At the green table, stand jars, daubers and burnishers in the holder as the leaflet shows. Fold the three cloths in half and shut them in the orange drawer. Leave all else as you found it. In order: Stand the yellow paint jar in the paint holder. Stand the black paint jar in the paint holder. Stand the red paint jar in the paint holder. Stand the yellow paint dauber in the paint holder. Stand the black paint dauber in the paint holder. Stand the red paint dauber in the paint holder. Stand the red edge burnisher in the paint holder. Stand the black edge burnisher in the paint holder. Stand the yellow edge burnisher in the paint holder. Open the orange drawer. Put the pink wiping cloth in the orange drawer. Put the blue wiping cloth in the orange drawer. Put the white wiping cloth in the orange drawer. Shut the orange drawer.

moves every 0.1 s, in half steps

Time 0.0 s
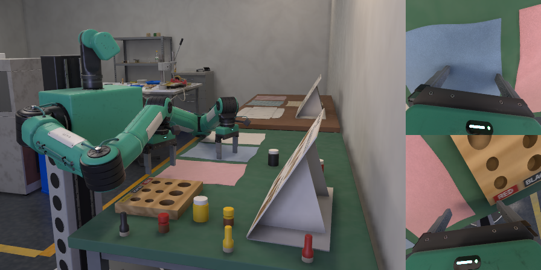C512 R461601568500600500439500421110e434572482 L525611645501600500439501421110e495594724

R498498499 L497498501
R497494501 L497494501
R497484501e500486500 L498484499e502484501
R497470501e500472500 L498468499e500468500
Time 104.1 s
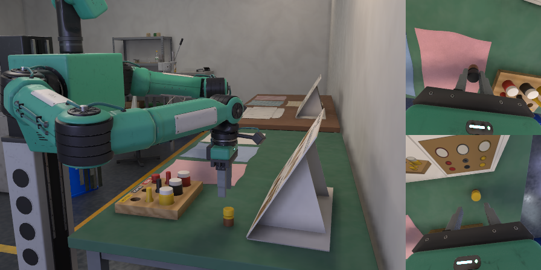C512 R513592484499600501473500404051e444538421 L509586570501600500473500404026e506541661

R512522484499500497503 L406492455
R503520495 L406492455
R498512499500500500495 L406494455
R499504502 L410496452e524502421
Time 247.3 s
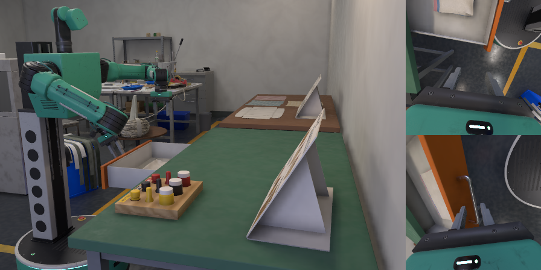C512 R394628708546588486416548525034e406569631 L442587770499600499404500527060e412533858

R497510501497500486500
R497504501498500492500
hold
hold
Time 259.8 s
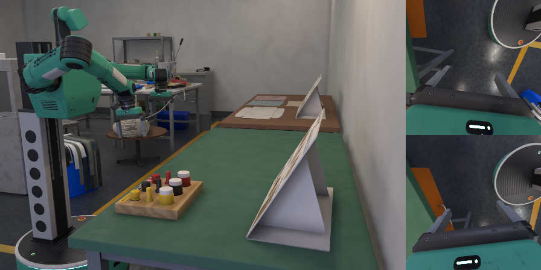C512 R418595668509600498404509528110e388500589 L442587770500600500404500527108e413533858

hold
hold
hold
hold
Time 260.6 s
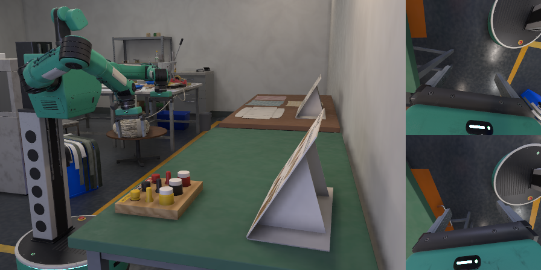C512 R418595668508600498404509528110e388500588 L442587770500600500404500528108e413533858

done
